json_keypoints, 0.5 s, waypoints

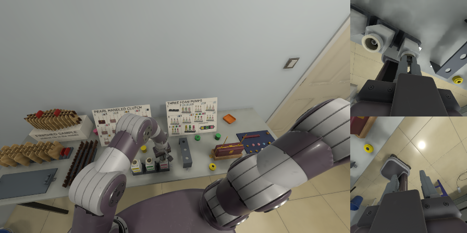R 113 -493 302, 0 0 -100, -64 -76 0, 53. L 399 -36 141, 0 0 -100, 19 -98 0, 11. Base. Camera 19 -22 911, 67 -16 -73, -24 -97 0
{"right": {"points": [112.5, -492.4, 421.5, 135.9, -465.1, 301.4, 89.1, -520.8, 301.7]}, "left": {"points": [399.2, -36.2, 261.3, 401.7, -50.9, 141.3, 395.8, -20.5, 141.4]}, "base": [0.0, 0.0, 0.000]}

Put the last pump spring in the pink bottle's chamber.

{"right": {"points": [112.5, -492.3, 421.6, 136.0, -465.0, 301.5, 89.1, -520.7, 301.7]}, "left": {"points": [398.8, -36.2, 261.2, 402.5, -56.4, 141.1, 394.5, -15.1, 141.3]}, "base": [0.1, 0.1, 0.000]}
